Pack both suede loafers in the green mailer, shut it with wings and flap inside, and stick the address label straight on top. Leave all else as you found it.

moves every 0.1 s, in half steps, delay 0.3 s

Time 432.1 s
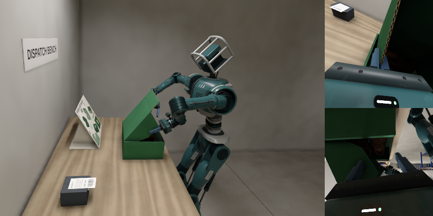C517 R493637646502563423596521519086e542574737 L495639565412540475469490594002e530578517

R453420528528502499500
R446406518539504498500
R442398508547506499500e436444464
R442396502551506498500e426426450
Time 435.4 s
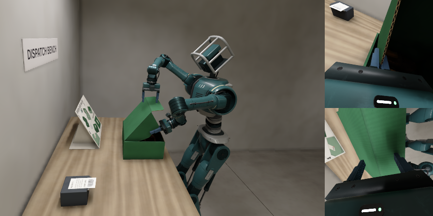C517 R490602603500600500598500519083e507535675 L496640565412540475469491595002e530578517

R472542495e489520488
R478528497
R485516499
hold
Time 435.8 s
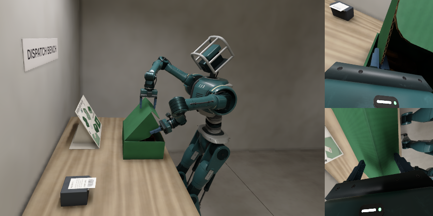C517 R487612602501600500598499519083e504540673 L496640565412540475469491595002e530578517

R494506500
hold
R494504500499500502486 L500504500501500496534
R496504501
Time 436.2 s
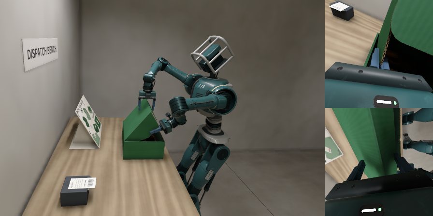C517 R485614602501600500598499519083e503541672 L496640565412541475469491595002e530578516

R497504501499500504500 L500502500
R502504501497500508500
R506506502499502510500 L502502501
R506506502 L513506504500500494500
R502504501499500504497 L528514510502500488500
